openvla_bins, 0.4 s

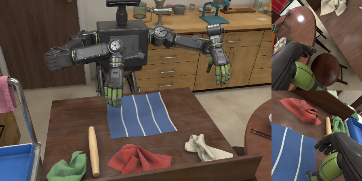R -68 39 1052, 3 85 53, -11 53 -84, 60, tips 15 11 125, 21 85 126, 4 86 125, -12 84 122, -28 85 110. L 378 -68 1188, -2 84 54, -20 -54 82, 96, tips 15 12 123, 21 -106 124, 4 -106 125, -13 -107 122, -28 -104 102. Base. Camera 1496, 1 -84 -54

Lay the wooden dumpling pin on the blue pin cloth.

114 142 104 125 173 147 103 128 133 127 128 125 128 128 126 128 128 128 128 128 127 128 128 128 128 128 128 128 255 128 128 128 128 128 128 128 128 128 128 128 128 128 128 128 128 128 128
